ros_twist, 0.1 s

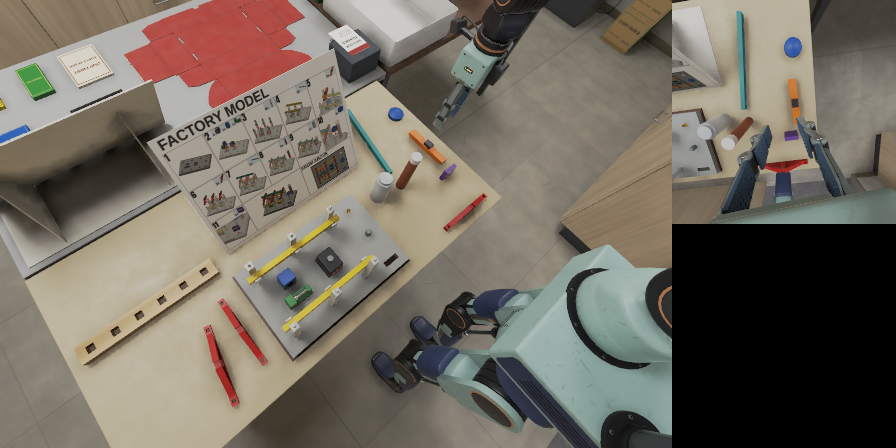R 494 -184 178, 0 1 -100, 14 -99 -1, 46. Base. Camera 283 408 741, 24 -32 -92, -63 -77 10

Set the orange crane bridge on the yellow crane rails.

twist: {linear: {x: 0.003, y: -0.072, z: -0.214}, angular: {x: -0.04, y: 0.02, z: -0.29}}
gripper: {position: 0.046}
cmd_vel: {linear: {x: 0.000, y: 0.000}, angular: {z: 0.00}}
